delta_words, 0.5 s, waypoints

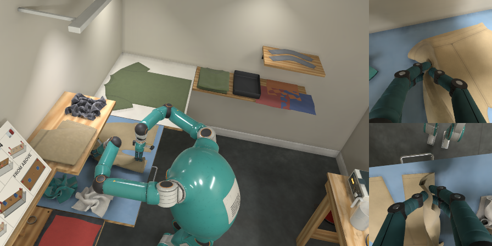R -83 1428 1322, 1 100 0, -20 0 -98, 0, tips 0 -12 145, 12 3 148, -12 5 147. L -361 1466 1375, -58 74 33, 49 0 87, 0, tips 0 4 146, 12 -7 149, -12 -17 145. Base. Camera 2351, 8 64 76, 99 -13 0

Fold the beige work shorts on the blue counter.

R right 0t500523488i500479489m500482491 L right 0t500488494i500516493m500500500 B503491500
